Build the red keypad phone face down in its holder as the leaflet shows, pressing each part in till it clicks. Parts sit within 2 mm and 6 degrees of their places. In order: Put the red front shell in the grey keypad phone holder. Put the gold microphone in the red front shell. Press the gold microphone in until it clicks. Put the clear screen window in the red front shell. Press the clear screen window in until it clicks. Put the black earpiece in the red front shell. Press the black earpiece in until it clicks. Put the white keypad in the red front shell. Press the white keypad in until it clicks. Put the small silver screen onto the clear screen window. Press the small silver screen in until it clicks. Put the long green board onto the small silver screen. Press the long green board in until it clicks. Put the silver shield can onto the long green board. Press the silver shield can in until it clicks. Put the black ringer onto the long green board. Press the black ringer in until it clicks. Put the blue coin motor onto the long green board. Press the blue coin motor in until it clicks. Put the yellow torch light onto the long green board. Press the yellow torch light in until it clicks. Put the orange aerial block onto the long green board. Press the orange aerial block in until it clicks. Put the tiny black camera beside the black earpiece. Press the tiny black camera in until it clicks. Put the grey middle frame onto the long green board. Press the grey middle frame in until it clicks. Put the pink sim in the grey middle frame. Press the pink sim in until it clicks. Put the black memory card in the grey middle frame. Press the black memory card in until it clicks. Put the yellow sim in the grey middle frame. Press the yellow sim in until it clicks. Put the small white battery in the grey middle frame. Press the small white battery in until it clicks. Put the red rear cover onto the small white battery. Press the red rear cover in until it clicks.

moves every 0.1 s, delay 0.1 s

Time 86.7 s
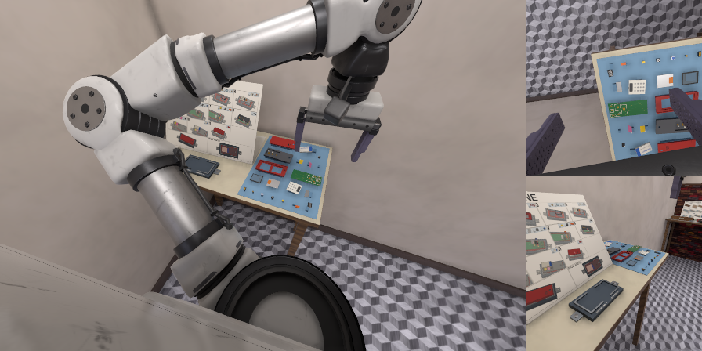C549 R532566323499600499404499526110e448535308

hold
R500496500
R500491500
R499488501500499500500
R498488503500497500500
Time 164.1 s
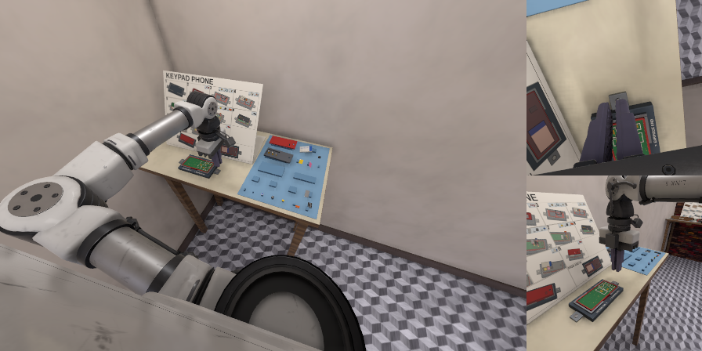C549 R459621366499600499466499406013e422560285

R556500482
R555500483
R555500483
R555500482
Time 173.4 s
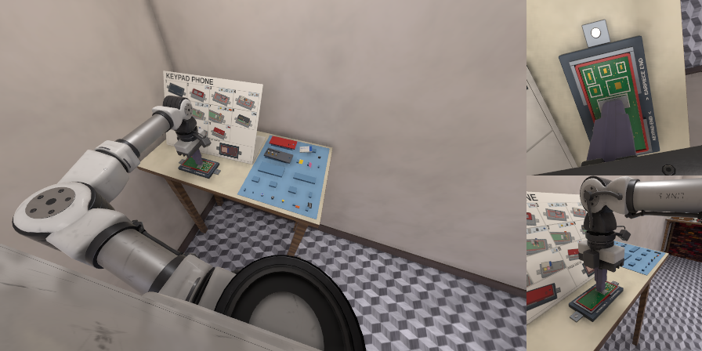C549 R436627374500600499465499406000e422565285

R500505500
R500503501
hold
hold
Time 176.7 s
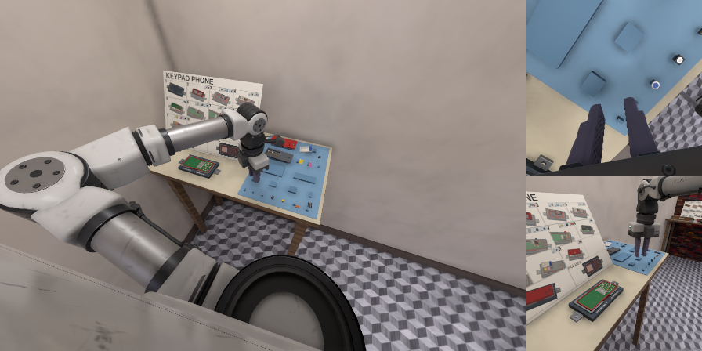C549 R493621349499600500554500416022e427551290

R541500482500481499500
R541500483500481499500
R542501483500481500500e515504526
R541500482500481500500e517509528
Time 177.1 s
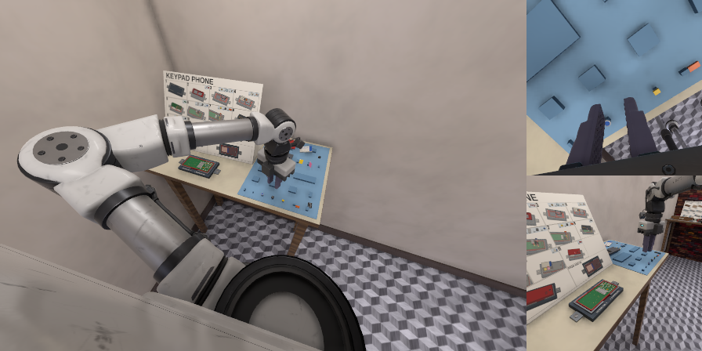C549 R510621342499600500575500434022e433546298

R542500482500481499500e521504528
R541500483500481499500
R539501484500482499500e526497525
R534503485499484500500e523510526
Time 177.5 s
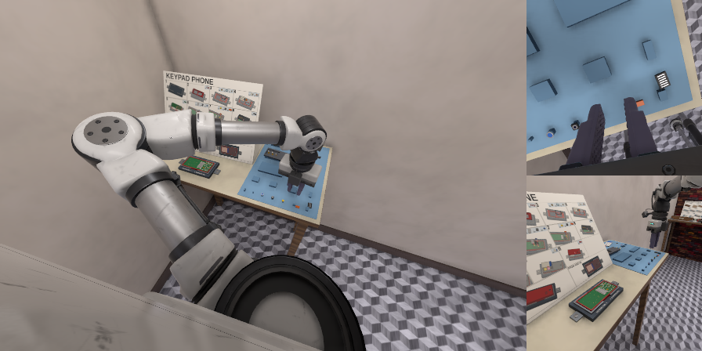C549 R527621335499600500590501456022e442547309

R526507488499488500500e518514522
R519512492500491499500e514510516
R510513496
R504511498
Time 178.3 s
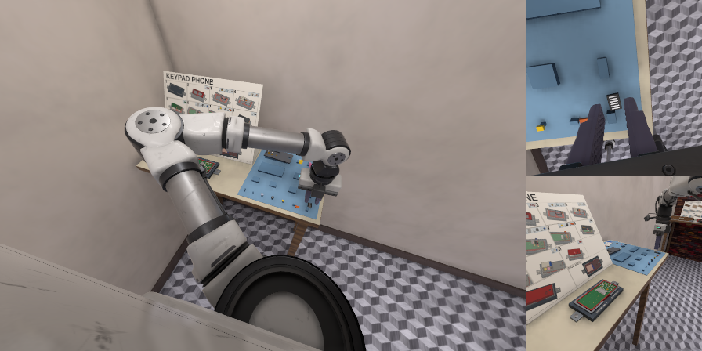C549 R539627330499600500597500474022e451552319

hold
R500504500
R500509500
R500512500
R500513500
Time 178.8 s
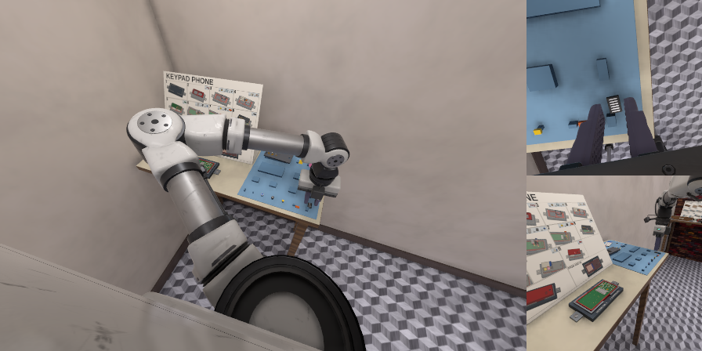C550 R542629327499600500597501474022e454553317

R500511500
R500507500
hold
R499501500
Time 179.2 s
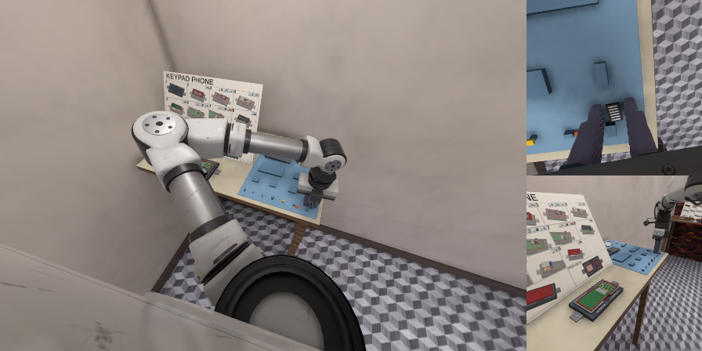C549 R539633330499600500597500474022e451555320

R500500500500500500489
R500500500
hold
hold
hold
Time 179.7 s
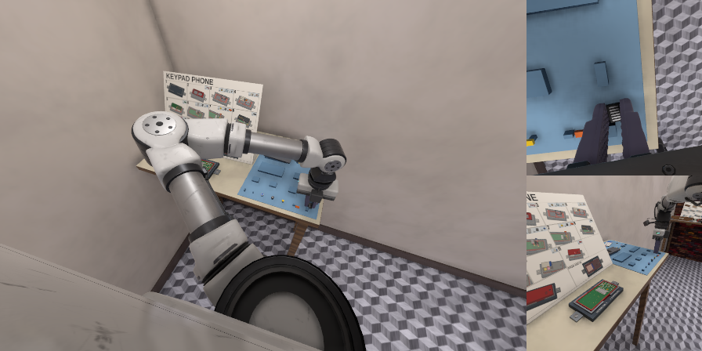C549 R539633330499600500597500474013e451555320

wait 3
R500495500
R499489501
R494480503
R487475505
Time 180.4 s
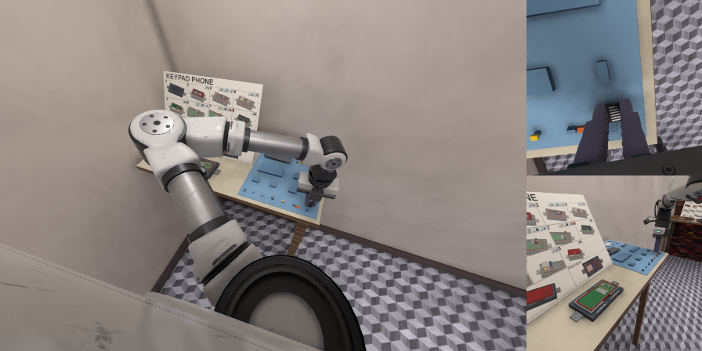C549 R539630330499600500597500474013e451554320

R473477511
R460483516500501500500
R451491520
R449497521500501501500
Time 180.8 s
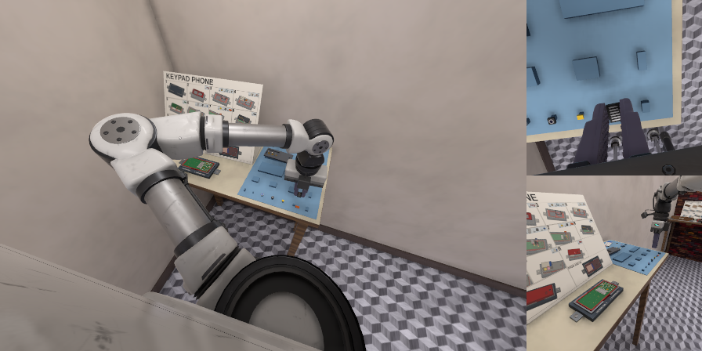C549 R526621335500600500596500473013e443550311

R448500521500501501500e472510468
R448500522500502500500
R448500522500502500500
R448500522
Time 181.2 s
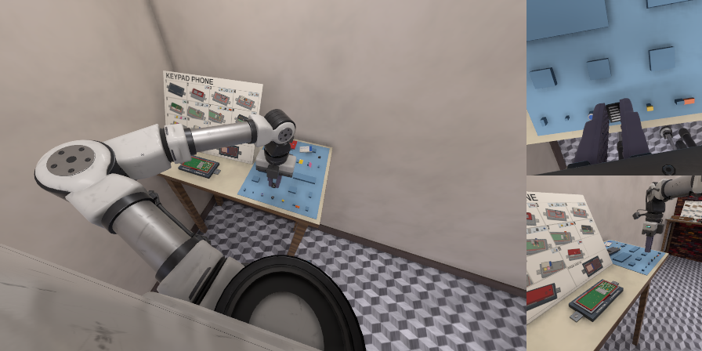C549 R506621343500600500596500471013e430554297

R448500521500501501500
R447500522500501501500
R447500522500502500500
R448500522
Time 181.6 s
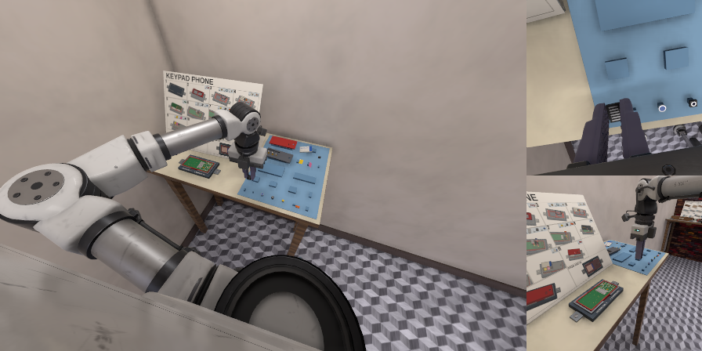C549 R485621352500600499595500470013e424556287

R448500521
R448500521500501501500
R448500521500502501500
R449500522
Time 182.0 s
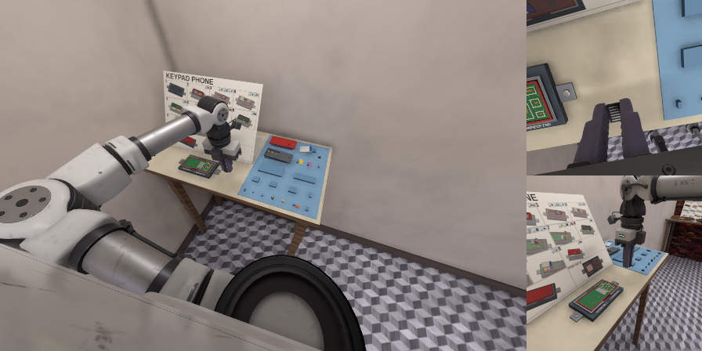C549 R464621361500600499595499468013e421558282

R451501521501501500500
R455502519
R465508514500501501500
R477513510500501501500
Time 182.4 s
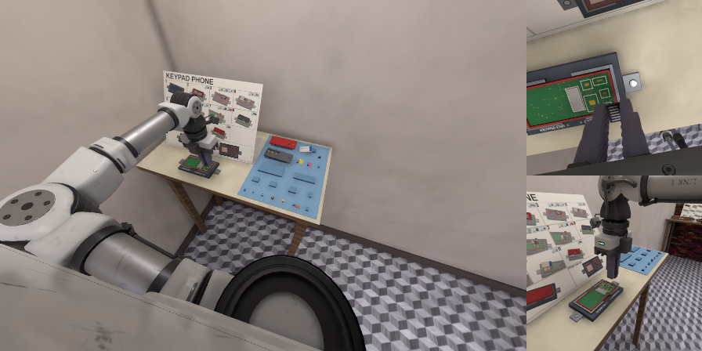C549 R444622369501600499594499466013e421561281

R489515505
R495512502
hold
hold
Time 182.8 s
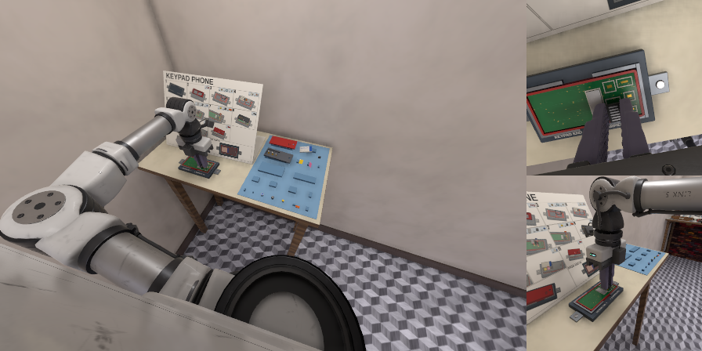C549 R440627371500600499594499466013e421564283

R501500500
hold
hold
R500501500
R500503501
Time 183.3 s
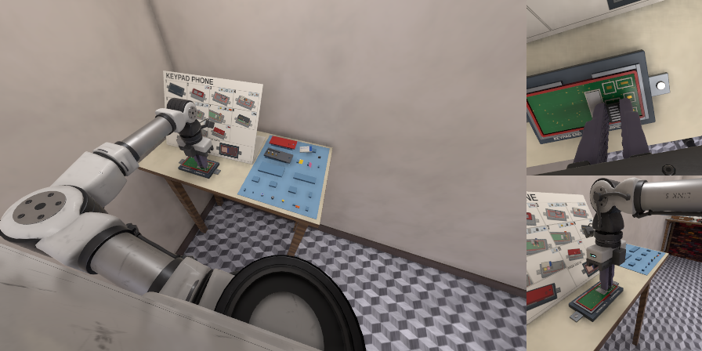C549 R440627371500600499594500466013e421564283

R500504501
R500503500
hold
hold
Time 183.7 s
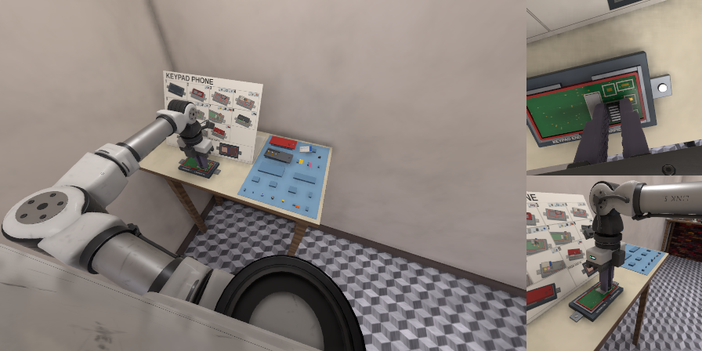C549 R440628371500600499594500466013e421564283

hold
R500500500500500500504
hold
hold
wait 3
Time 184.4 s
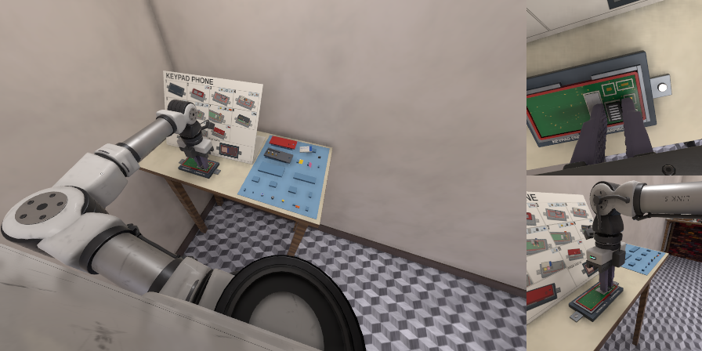C549 R440628371500600499594500466017e421565283

R500498500
R500495500
R500494500
R499496498
hold
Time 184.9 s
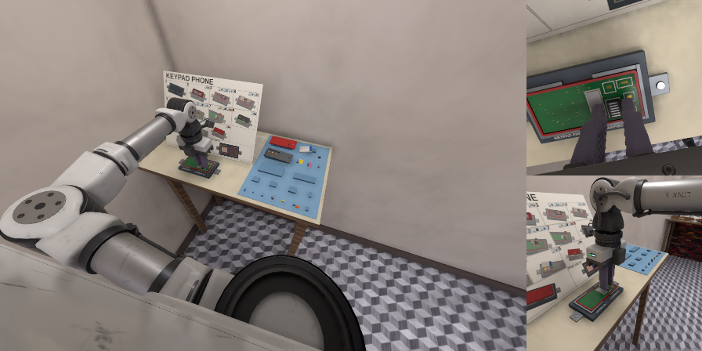C549 R440627371500600499594500466017e421564283

hold
hold
R500501500500500500483
hold
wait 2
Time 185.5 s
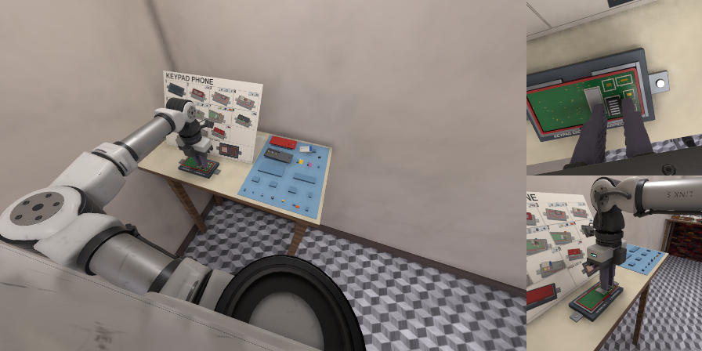C549 R440627370500600499594500466017e420564282

hold
hold
R500501500
R500503500
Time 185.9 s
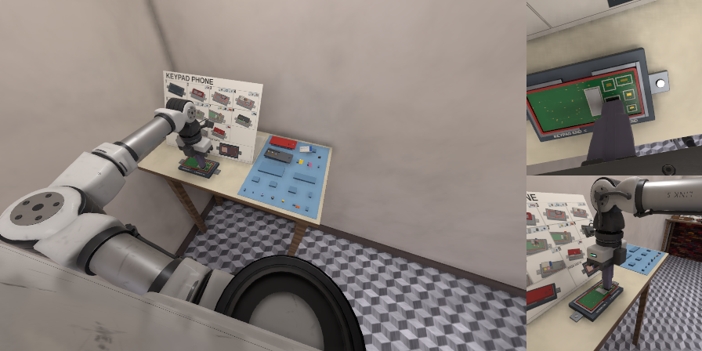C549 R440627370500600499594500466000e420564282

R500505500
R500507500
R500506500
R500507500
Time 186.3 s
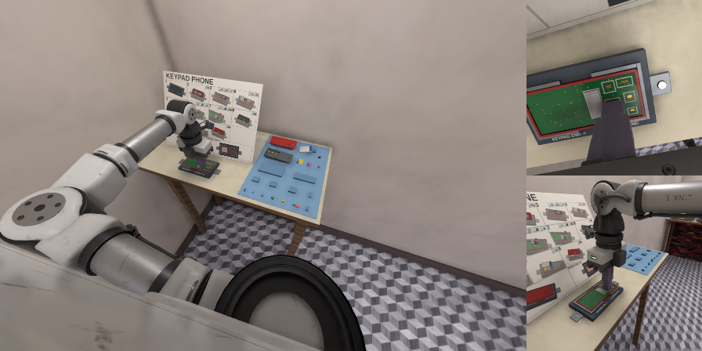C549 R440628370500600499594500466000e420564282

R500508500
hold
hold
R500503499
R500499499
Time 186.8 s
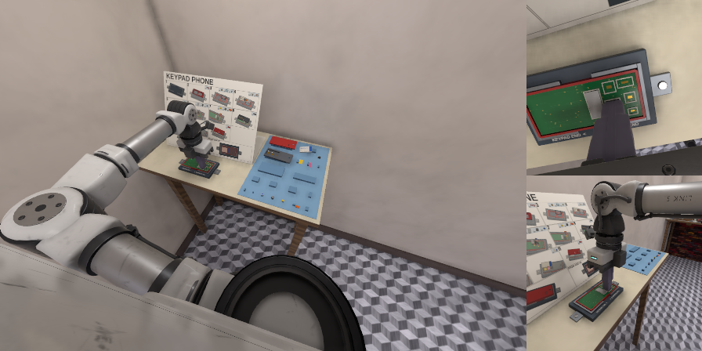C549 R440628370500600500594500466000e420565283

R500493499
R501487499
R507482497
R515482492
